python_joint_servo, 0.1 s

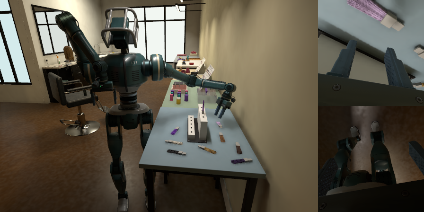R joints 162 13 -146 142 -37 36 -118, 259 -127 259, 0 0 -100, 0 -100 0, 110. L joints -40 56 53 75 82 -102 -122, 184 628 82, 4 -36 -93, 99 11 0, 44. Torso joints 500. Base. Camera 1306 48 619, -92 13 -36, 15 99 -2
right.servo_j([2.833, 0.231, -2.541, 2.471, -0.637, 0.633, -2.063])
right.gripper.move(0.110)
left.servo_j([-0.693, 0.982, 0.916, 1.304, 1.423, -1.775, -2.130])
left.gripper.move(0.044)
torso.move(0.500)
base.move(0.000, 0.000, 0.000)

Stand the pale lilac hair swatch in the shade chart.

left.servo_j([-0.709, 0.879, 0.999, 1.396, 1.383, -1.708, -1.853])
